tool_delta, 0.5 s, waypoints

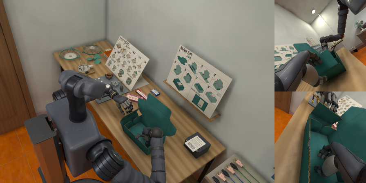R 167 1194 887, 1 100 -1, -21 1 98, 29, tips 15 23 124, 21 67 124, 4 67 124, -13 70 121, -28 73 109. L 29 1122 1049, 50 70 -52, -48 72 51, 47, tips 15 -16 125, 21 -77 125, 4 -78 125, -13 -78 122, -27 -80 109. Base. Camera 1211, 6 66 75, 100 -9 0

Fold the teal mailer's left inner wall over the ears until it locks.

R500497520501501500495t500505500i500501501m500502501r500499500 L499459558503504503501t500500500i500500500m500501500r500500500l500499500 B500500500
